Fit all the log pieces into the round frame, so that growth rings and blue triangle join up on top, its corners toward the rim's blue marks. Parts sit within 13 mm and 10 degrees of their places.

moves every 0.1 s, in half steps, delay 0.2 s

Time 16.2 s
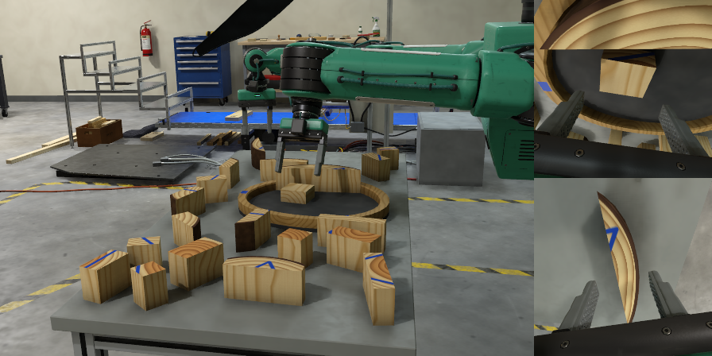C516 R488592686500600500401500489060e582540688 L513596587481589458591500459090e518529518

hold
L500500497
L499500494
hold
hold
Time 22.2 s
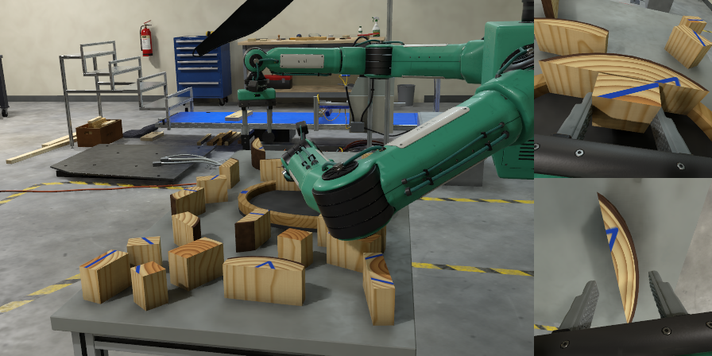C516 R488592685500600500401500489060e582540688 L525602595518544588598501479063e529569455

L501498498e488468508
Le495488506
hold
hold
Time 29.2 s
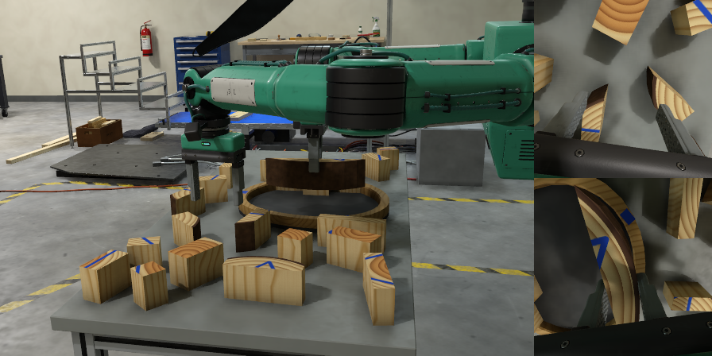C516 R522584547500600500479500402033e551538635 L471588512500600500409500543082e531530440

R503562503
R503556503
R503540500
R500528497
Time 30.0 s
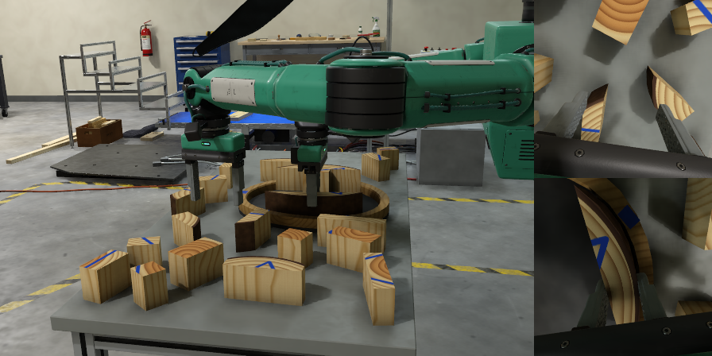C516 R521603547501600501478501402033e552547634 L471588512500600500409500543082e531530440

R502506501
hold
hold
R502498501500500500500
hold
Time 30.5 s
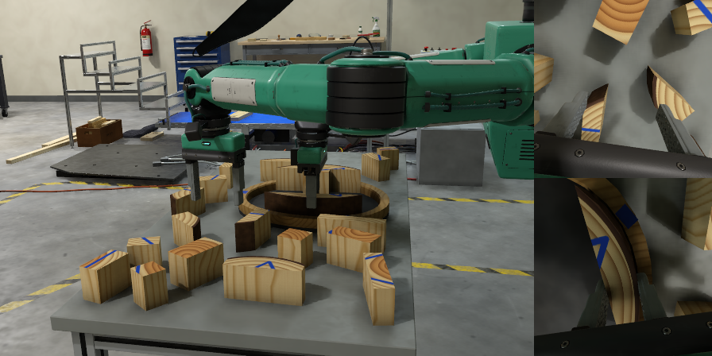C516 R521603546501600501478501403033e552547634 L471588512500600500409500543082e531530440

hold
hold
hold
hold
hold
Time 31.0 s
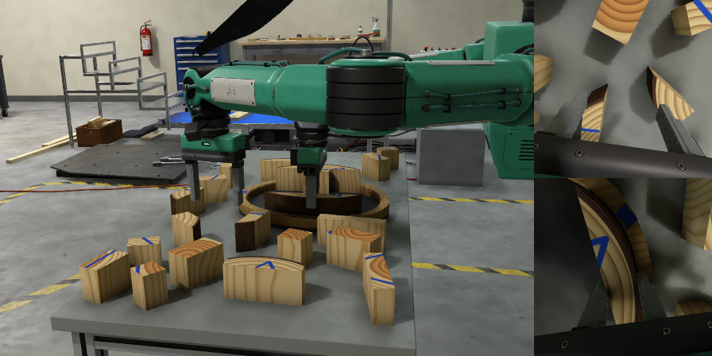C516 R521603546501600501478501403033e552547634 L471588512500600500409500543082e531530440

hold
R502496501500500500517 L502498501500500500467
R502498501
hold
R504498501 L504498501
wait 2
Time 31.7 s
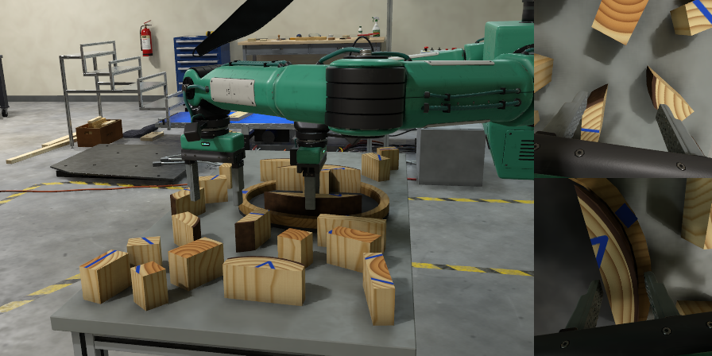C516 R521603546501600501478501403050e552547634 L471588512500600500409500543082e531530440

hold
R502490501 L514498509
R502474501 L532498518
R507450511500504500500 L551498529
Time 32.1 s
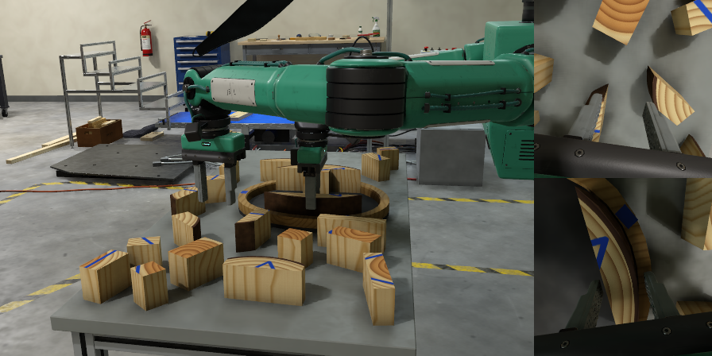C516 R521603546501600501478501403050e552547634 L471588512500600500409500542049e531530440

R517428527500510500500 L563496536
R534434556500518500500 L560496534
R550460590500526500500 L548498529
R561486612498532499500 L530498520
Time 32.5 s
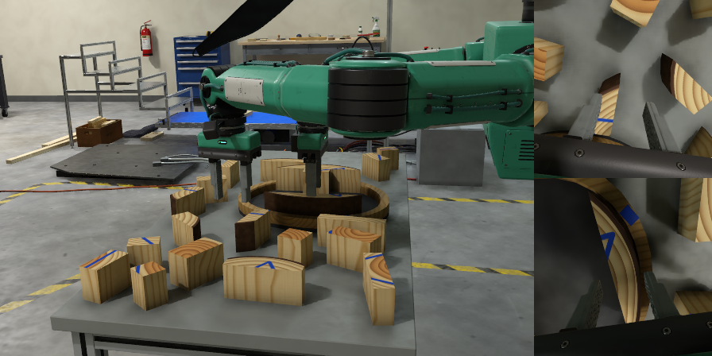C516 R522594549501600501475501403050e552542636 L480588517500600500409500542049e531530439

R564496620498534499500
R567498620500534500500
R567500617500534500500 L503498500
R566500619500534500500
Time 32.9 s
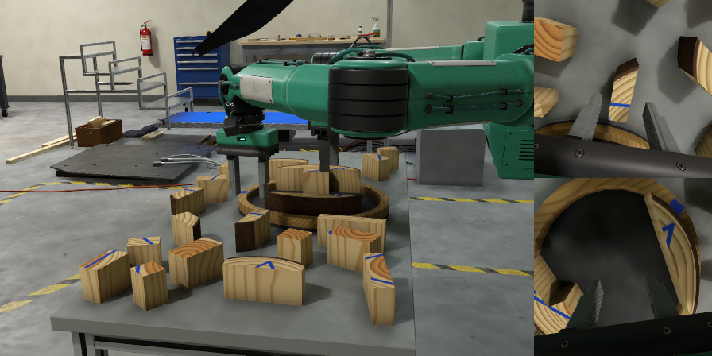C516 R533589569501600500455500411050e559541658 L487588521500600500409500542049e531530439

R567502620501534498500
R567500620501532498500
R567500620500532497500
R567500620500534500500
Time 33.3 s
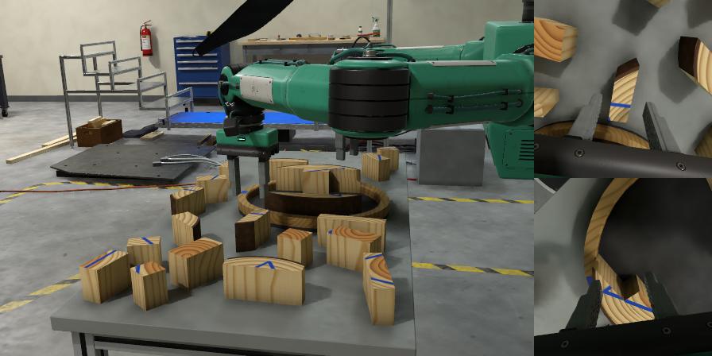C516 R547589593500600500435500424050e575542682 L487588521500600500409500542049e532530439

R566502621500534500500
R564500614501532498500
R557500604501530498500
R550500585501524498500e611490544
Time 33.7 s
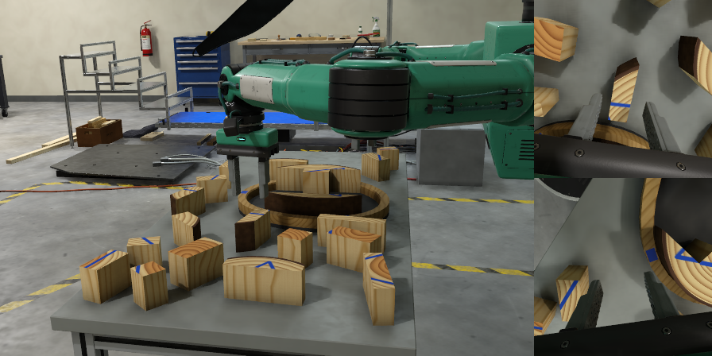C516 R560589618499600500419499441050e600542702 L487588521500600500409500543049e531530439

R538500564501518498500e585490529 Le499496502
R522500539501510498500
R510500516
R503500503500502500500
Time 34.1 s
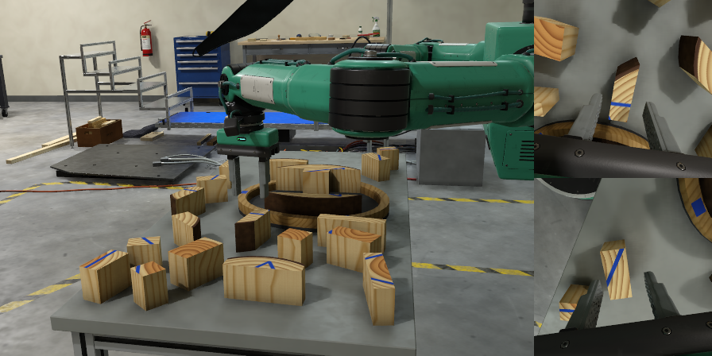C516 R570589636500600500410500457050e624541711 L487588521500600500409500542049e532530439

hold
hold
L504508501500500503500
L505524504
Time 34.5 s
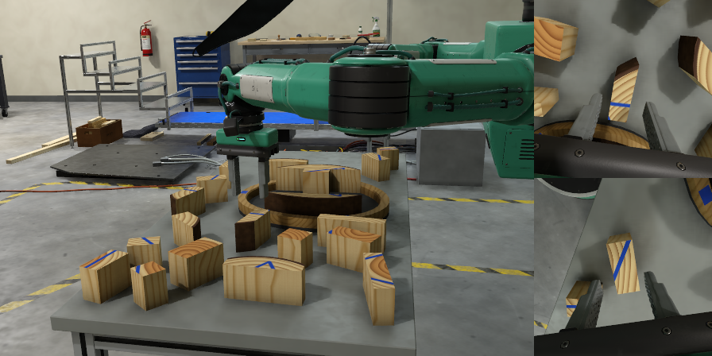C516 R571589638500600500409500459050e627541712 L487588521500600500409500543049e531530439

L506540508
L507546514
L507544511
L505538507
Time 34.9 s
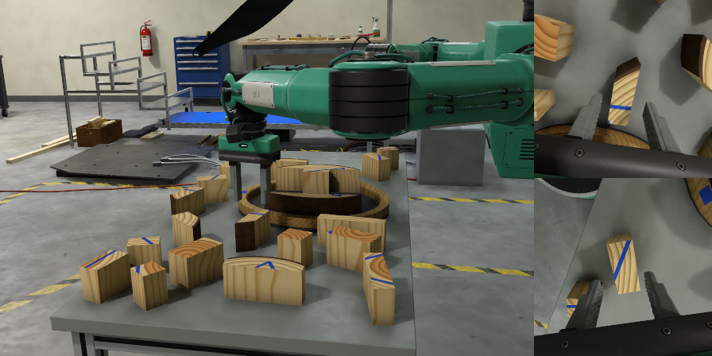C516 R571589638500600500409500459050e627541712 L487593522499600500410499543049e531531440

L503528503
L504518501
L503510500
hold
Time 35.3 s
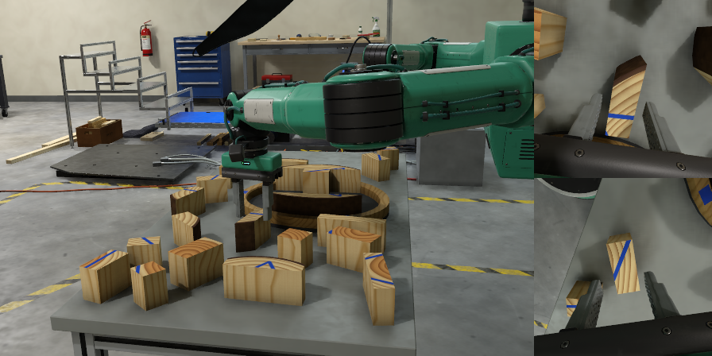C516 R571589638500600500409500459050e627541712 L488601524499600500410499543049e530535441

hold
L501498498499500502460
L501498498499500502460
L502498501500500500463
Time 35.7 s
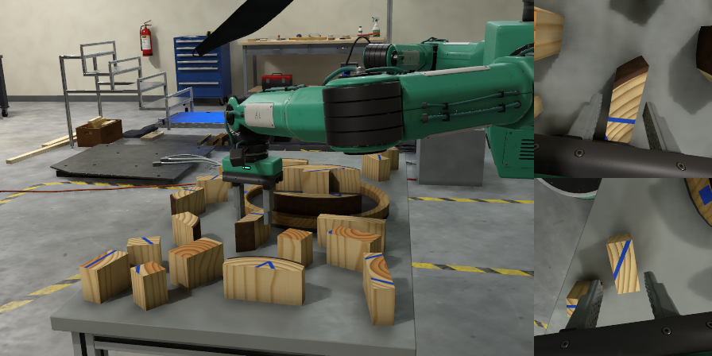C516 R571589638500600500409500459050e627541712 L488603524499600500410499543049e530536441

hold
hold
L501486498
Re499500502 L501466498e499482502
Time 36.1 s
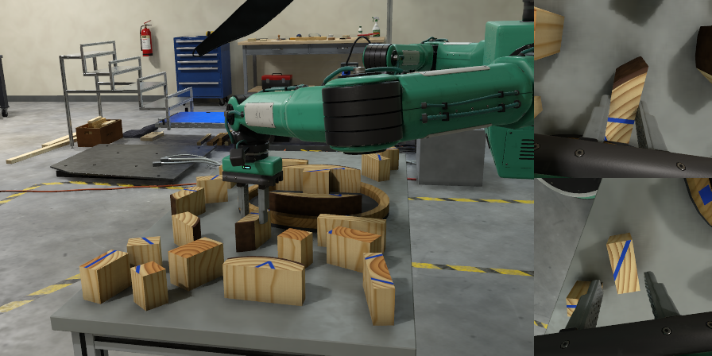C516 R571589638500600500409500459050e627541712 L488603524499600500409499542029e530536441

L505436504498488499500e498468506
L512410510498470496500e495460512
L531404531498452493500
L557422560498438490500
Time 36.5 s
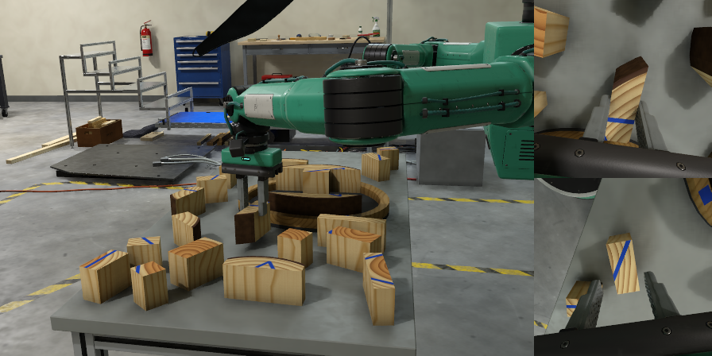C516 R571589638500600500409500459050e627541712 L488597524499600499408500540029e530532441

L576452583497432487500
L585478595500428487500
L588494598502428488500e472488560
L588498598505426488500e475488559
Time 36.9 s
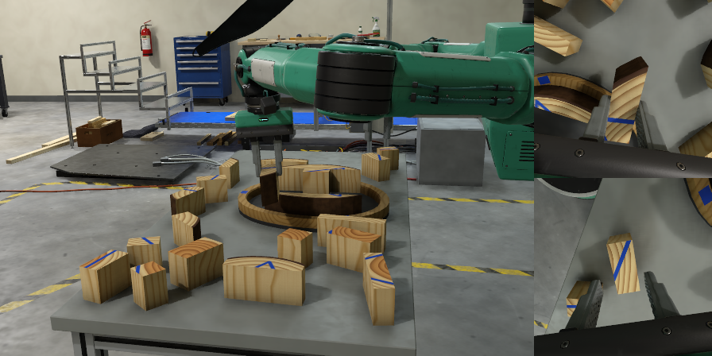C516 R571589638500600500409500459050e627541712 L499581535506600499400506500029e527526448

L590498602506426489500e476492558
L590500602506426489500e476498563
L587500602508426491500e478496568
L584498603509426492500e481490567
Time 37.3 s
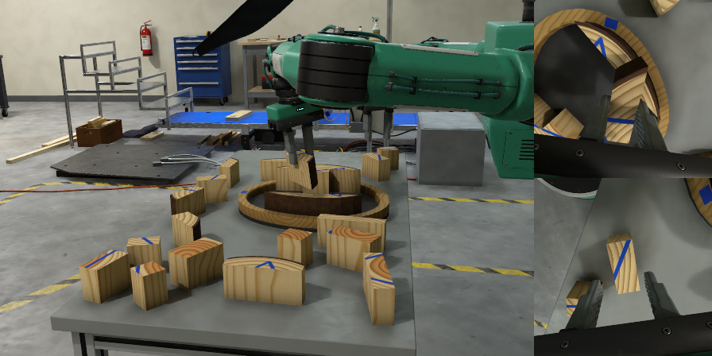C516 R571589638500600500409500459050e627540712 L517580556512599506415514450029e522523460

L579498596511432493500e485484568
L574498589511436496500e487486569
L560498572510448498500e490490559
L545498555508460496500e493492549
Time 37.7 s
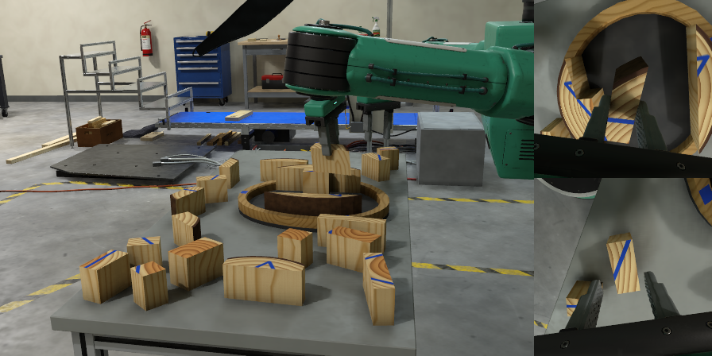C516 R571589638500600500409500459050e627540712 L534580576511598518452521415029e518520474

L527500533507476498500e497494532
L513498513503490500500
hold
hold
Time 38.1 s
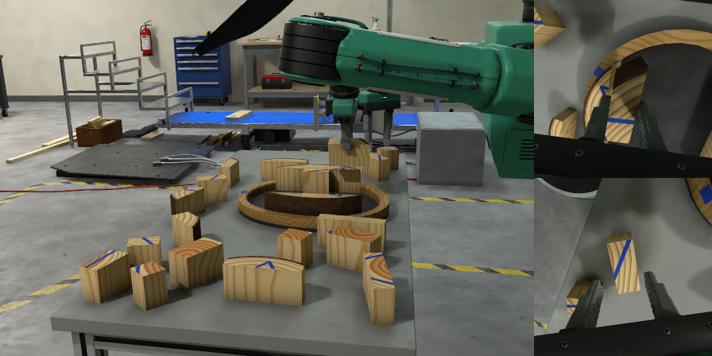C516 R571589638500600500409500459050e627540712 L544580589507596526479527406029e517518485

hold
hold
hold
L501498496
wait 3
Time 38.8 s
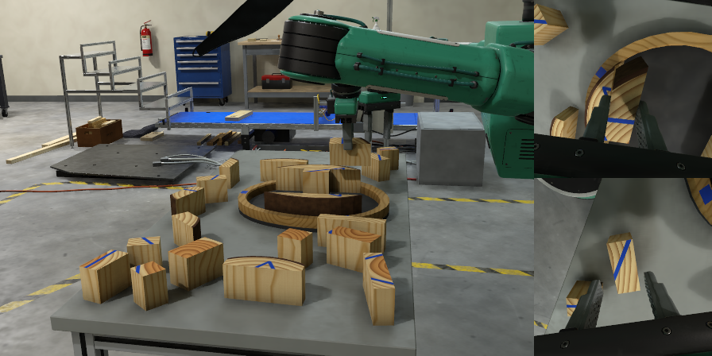C516 R571589638500600500409500459050e627540712 L544580589507596526480527406029e517517485

R500518500500500500507 L500510503503498500500
R498536499 L501524506504496501500
R499546502 L500544503
R499546502 L502558501
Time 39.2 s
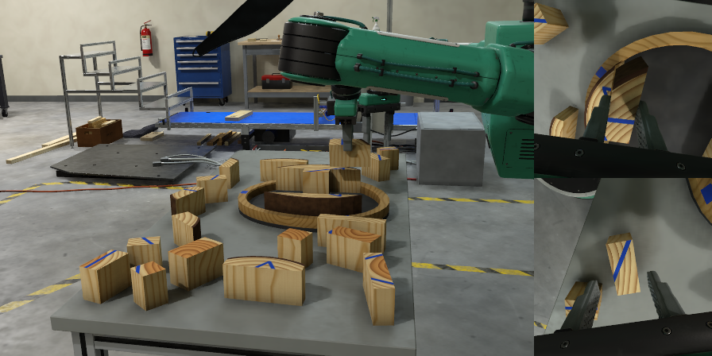C516 R571592638500600500409500459057e627541712 L544582589506596527480528406029e517518485

R500542500 L501562498
R501534498 L501556498
R501524498 L503542500
R501516498 L502528504e498512512
